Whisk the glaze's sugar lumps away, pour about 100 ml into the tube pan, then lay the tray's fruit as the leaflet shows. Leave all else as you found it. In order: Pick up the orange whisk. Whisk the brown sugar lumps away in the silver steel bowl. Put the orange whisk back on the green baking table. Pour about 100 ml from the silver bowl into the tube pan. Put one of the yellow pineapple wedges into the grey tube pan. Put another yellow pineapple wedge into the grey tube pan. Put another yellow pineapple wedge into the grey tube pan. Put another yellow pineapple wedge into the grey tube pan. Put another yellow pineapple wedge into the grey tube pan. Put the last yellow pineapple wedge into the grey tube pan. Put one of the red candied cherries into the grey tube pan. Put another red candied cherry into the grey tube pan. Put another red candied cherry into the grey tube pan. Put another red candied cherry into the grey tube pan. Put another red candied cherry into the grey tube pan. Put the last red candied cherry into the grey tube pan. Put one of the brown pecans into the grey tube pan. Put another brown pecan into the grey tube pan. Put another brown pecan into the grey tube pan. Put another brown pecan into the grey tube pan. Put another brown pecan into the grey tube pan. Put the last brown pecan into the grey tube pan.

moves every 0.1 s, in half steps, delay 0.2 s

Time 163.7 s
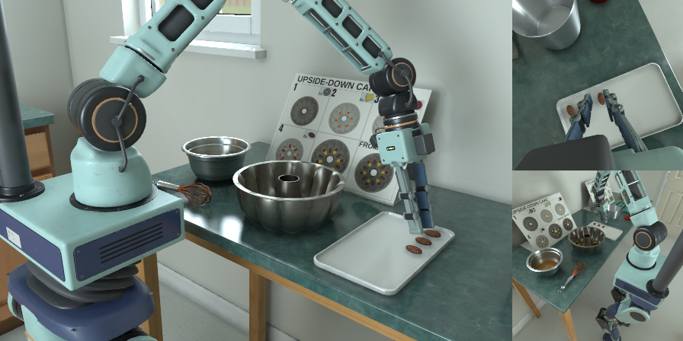C520 R585600456522594474425500434028e500481471

R501500502
hold
hold
hold
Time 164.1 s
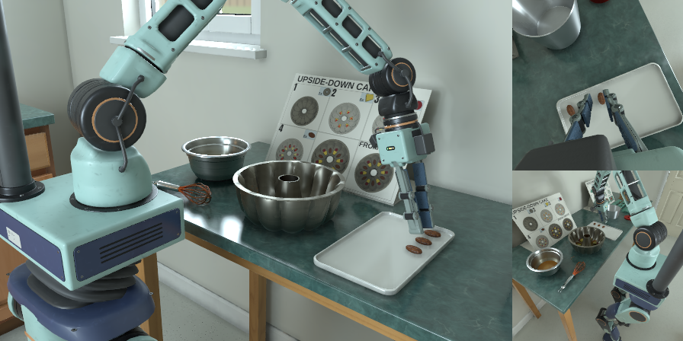C520 R585600457523594474425500434028e500481471

R498510499500502500500
R495522497
R495538497500502500500
R497546497
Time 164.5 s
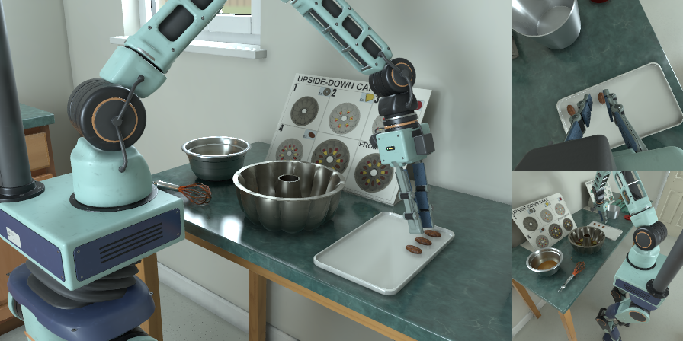C520 R585601457522594474425500434028e500481471

R498540499
R498528501
R500514500
hold
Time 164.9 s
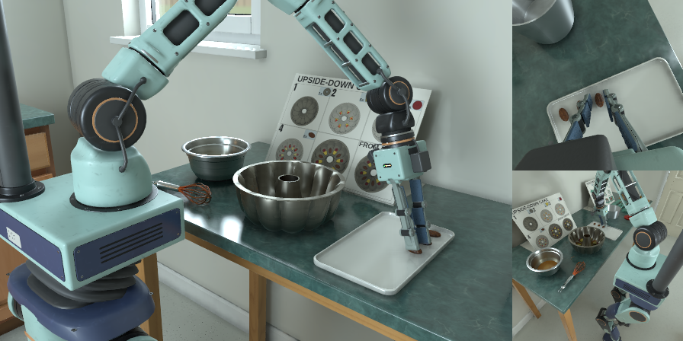C520 R584609456522594474424500435028e503485473

hold
R500500500500500500488
hold
hold
